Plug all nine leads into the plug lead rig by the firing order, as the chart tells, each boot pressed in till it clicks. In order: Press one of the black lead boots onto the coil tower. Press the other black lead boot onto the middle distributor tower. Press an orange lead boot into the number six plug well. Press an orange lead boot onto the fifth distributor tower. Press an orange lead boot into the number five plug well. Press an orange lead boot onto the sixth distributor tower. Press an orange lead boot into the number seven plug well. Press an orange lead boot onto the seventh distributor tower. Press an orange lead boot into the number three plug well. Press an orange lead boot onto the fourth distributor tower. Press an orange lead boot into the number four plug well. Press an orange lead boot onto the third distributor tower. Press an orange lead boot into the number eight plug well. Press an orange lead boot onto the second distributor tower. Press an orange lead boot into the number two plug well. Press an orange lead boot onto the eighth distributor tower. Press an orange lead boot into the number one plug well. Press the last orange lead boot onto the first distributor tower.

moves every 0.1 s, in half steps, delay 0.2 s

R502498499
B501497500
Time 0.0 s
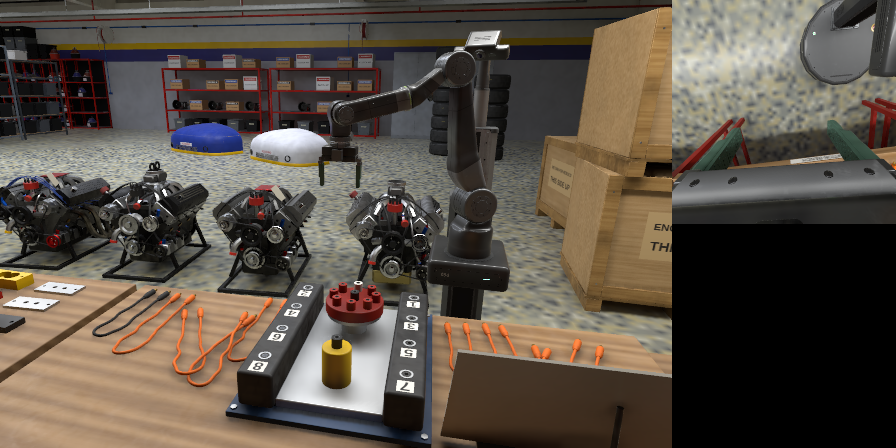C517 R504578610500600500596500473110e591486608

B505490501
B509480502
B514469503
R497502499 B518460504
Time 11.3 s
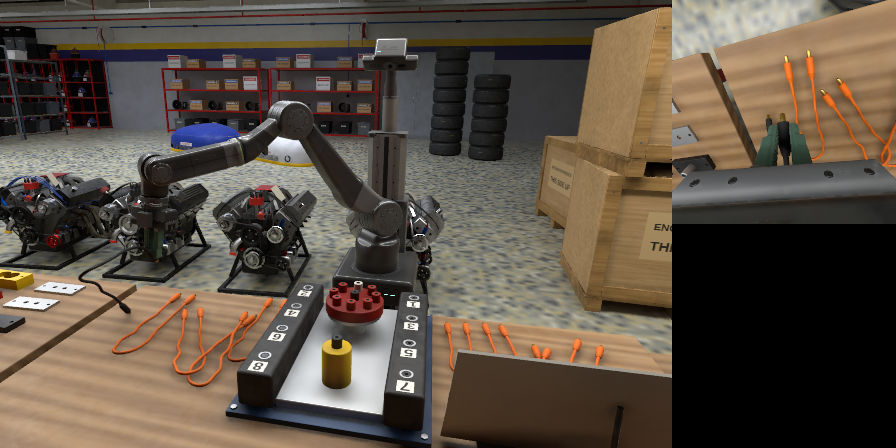C517 R382605523488598484594506465014e473517563

R509436465454500514500
R511436465454500514500
R518442461460498513500
R529452453465496510500
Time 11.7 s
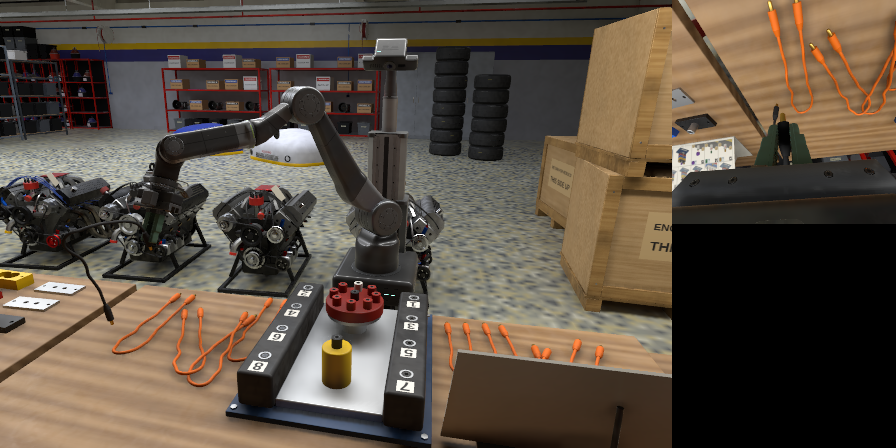C517 R383591515479585452593503463014e481509570

R548470438475494506500
R565486424486490503500
R578498415494486501500
R583504412498484500500
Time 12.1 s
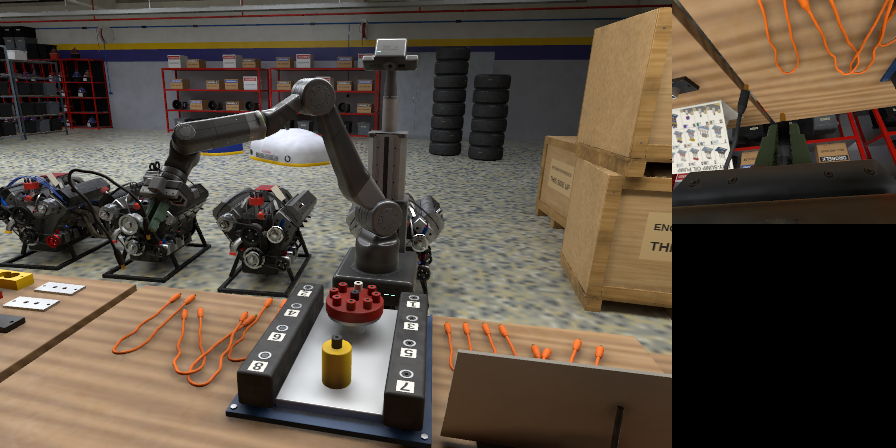C517 R391583503476571433594500466014e488505571

R585510412500484500500
R588518415500484500500
R588532424500484500500
R586546432500484500500
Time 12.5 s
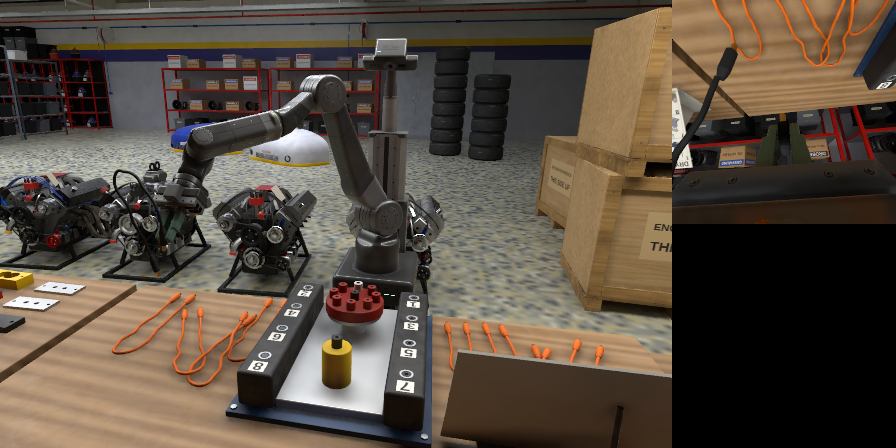C517 R408585483483570430597500477014e494504565

R584558437500482500500
R585566440500482500500
R586564444500482500500
R591556449498482500500
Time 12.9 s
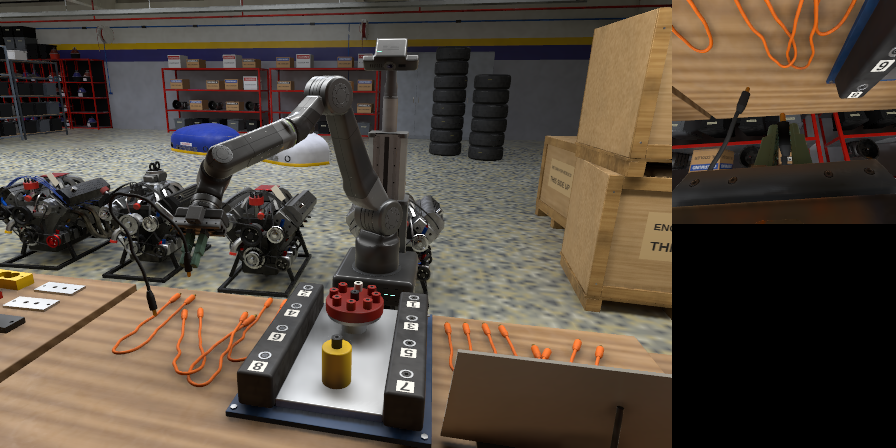C517 R427596468492570429599500489014e496507557

R597540458498484500500
R603520467500486500500
R609504476500488500500
R615494481500488500500
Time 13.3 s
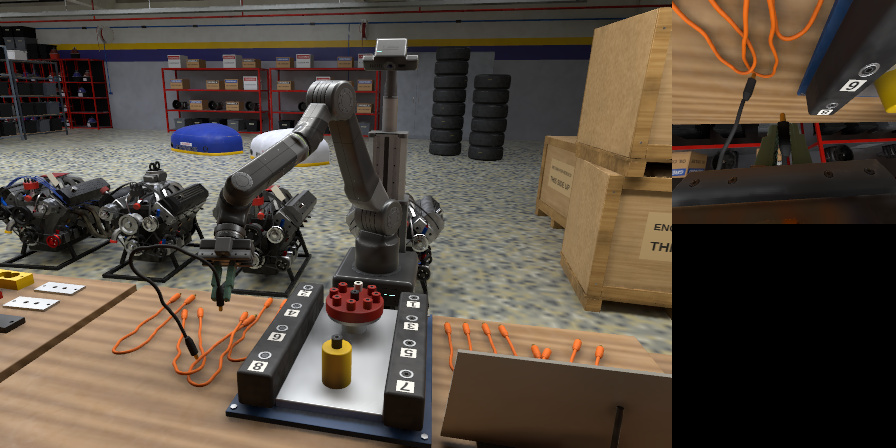C517 R447608457501570428600500502014e501508551

R615492481500488500500
R615492481500488500500
R612492480500488500500
R606492479500488500500
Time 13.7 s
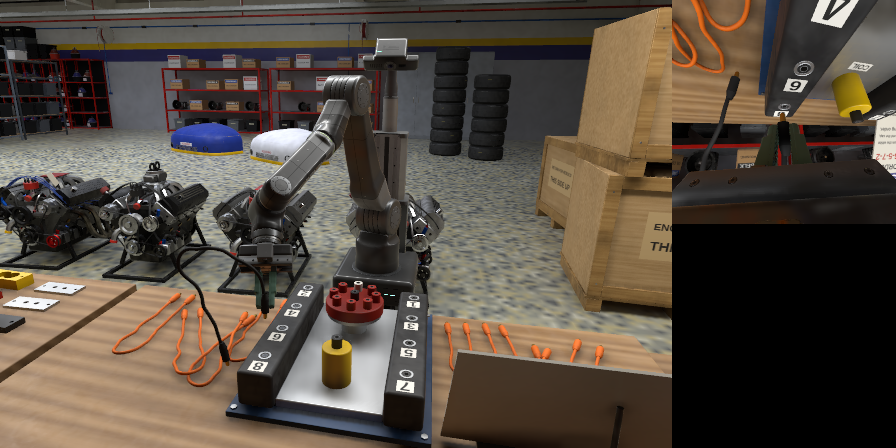C517 R471607452507570429599500510014e512504551

R590496472500492500500
R574500463498496500500
R557502459
R544504458500498500500
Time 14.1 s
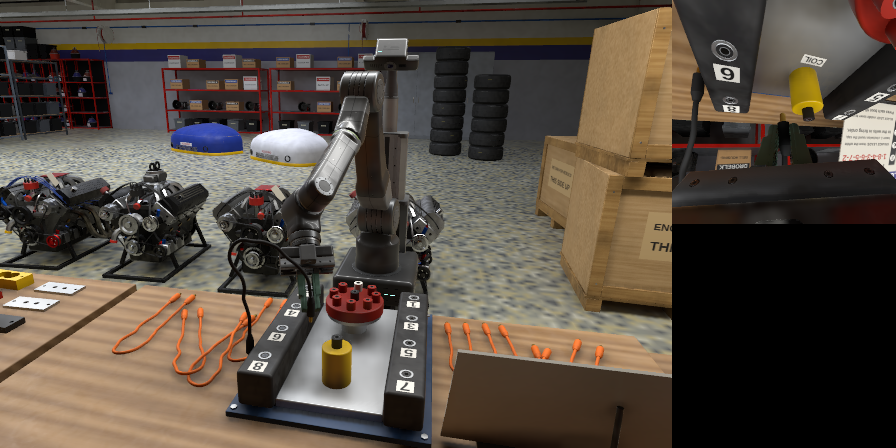C517 R493606447512570429599500517014e520503549

R530504467
R518502480
R508498492
hold
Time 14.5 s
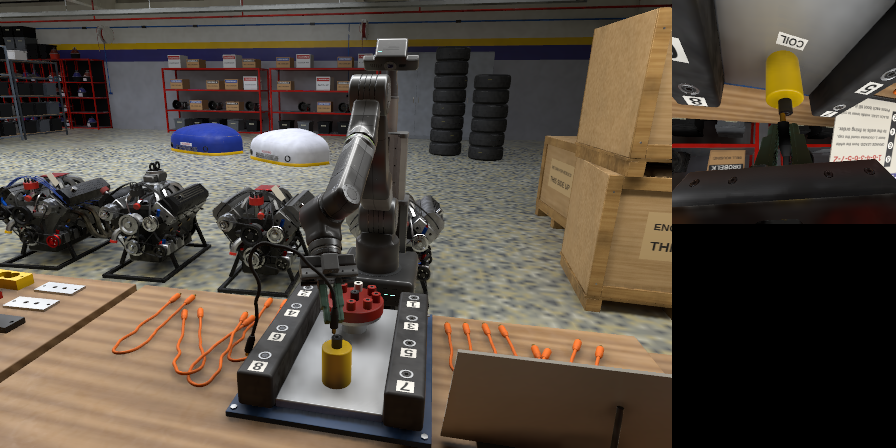C517 R501608438513570430598500518014e523505545

hold
hold
hold
hold
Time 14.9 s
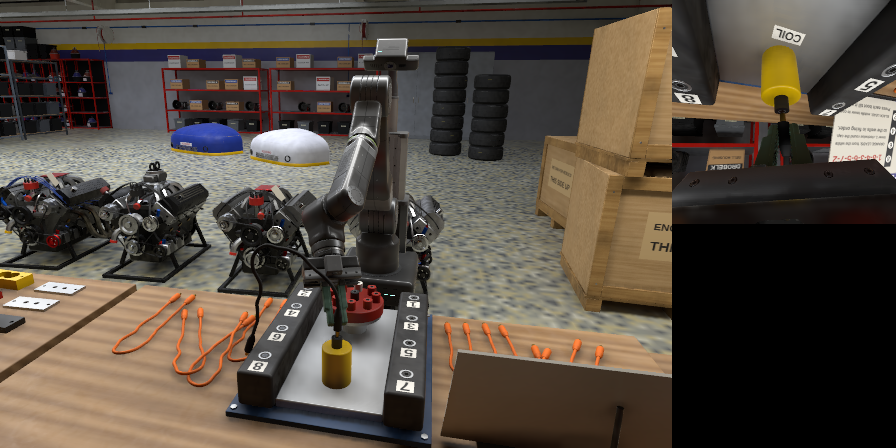C517 R502608437513570430598500518014e523505545

R498500502
hold
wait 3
R501498504500500498500
R501502504
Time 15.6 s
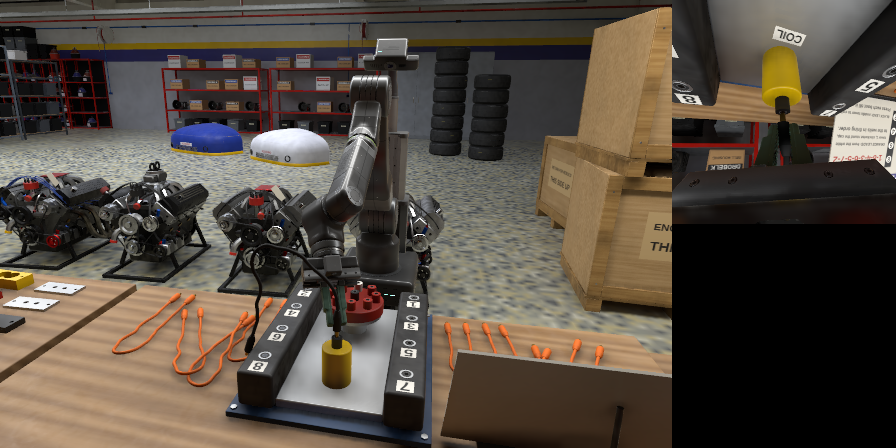C517 R502608437513570430598500518014e523505544

R500506502
R500510502
R500510502
R500512502
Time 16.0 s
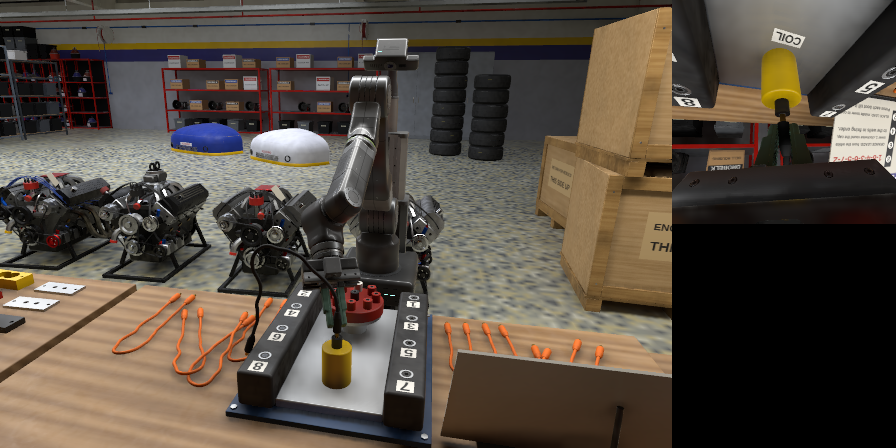C517 R502609438513570429598499518014e522506544

R500514502500500500500
R500514502
R500516502
R500520500
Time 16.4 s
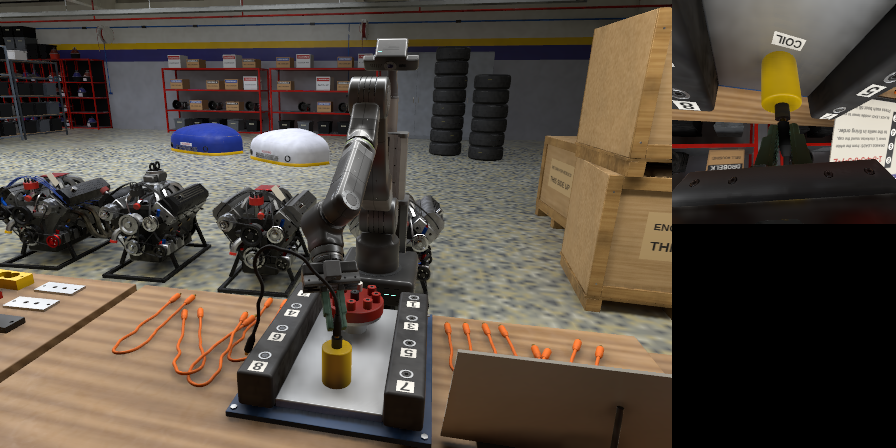C517 R502610438514569429598499518014e522506543

R500524500
R500524500
R500524502
R500530500
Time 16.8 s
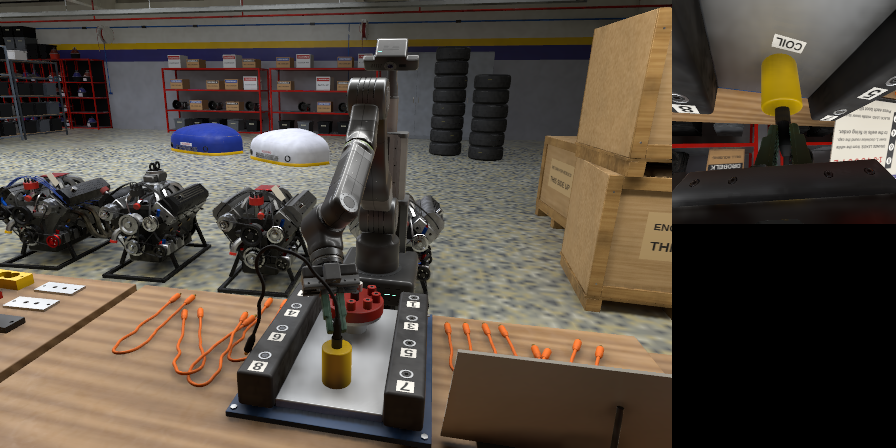C517 R502612438514568428598499518014e521507542

R500534500
R500502498502500500500
R500502500504500499500
hold
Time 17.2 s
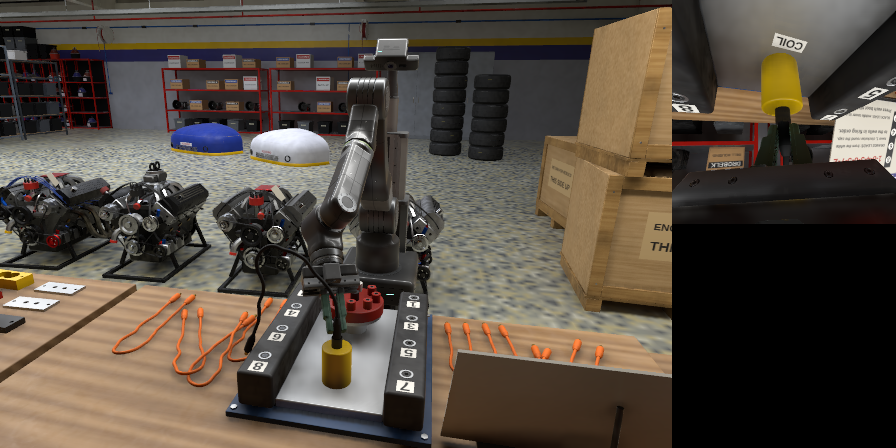C517 R502612438514568428598499518014e521507542

hold
hold
hold
R500498502500500500500
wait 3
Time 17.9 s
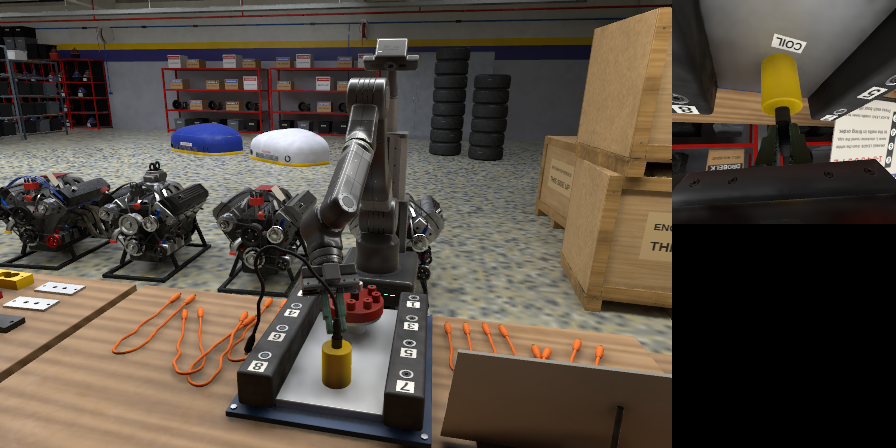C517 R502612438514568429598498518014e521507543

R500498502500500500511
hold
hold
hold
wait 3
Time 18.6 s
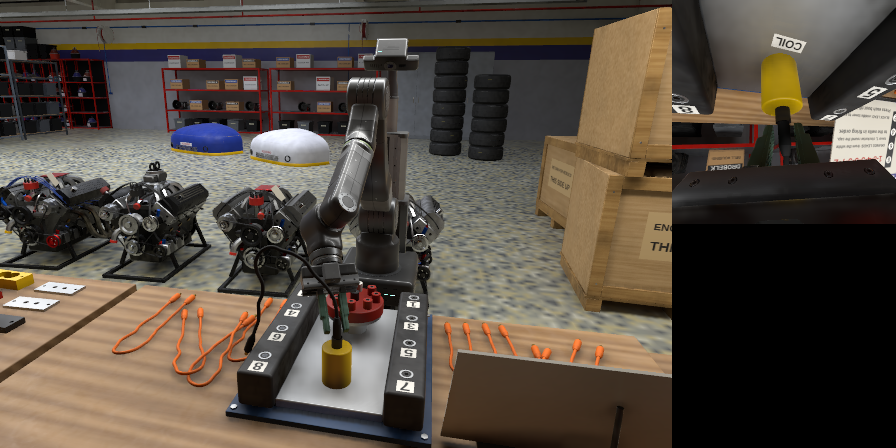C517 R502612438514568429598498518025e521507543

hold
R498492519502500502500
R494480536
R483464553500498502500
R468456558502494502503
R442460543507484503500
R419472524511476506507
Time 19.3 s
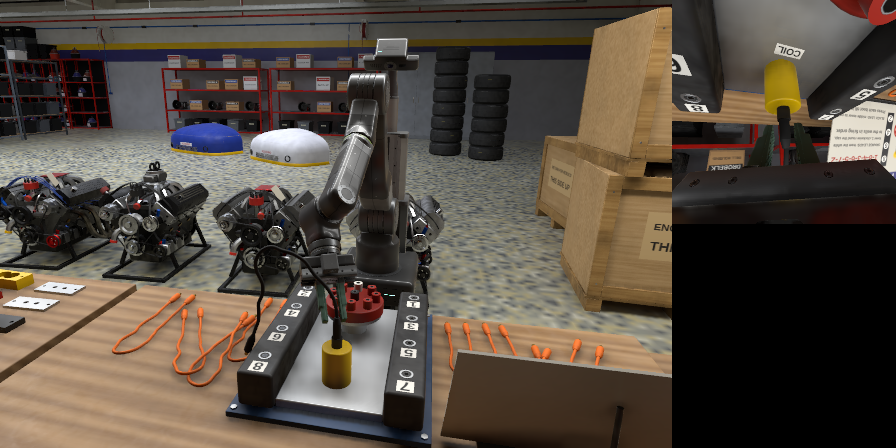C517 R499606446514569429598500520025e521502552

R405488504514468507500
R403502495516462509500
R414518492519458510500
R436526496517460511500
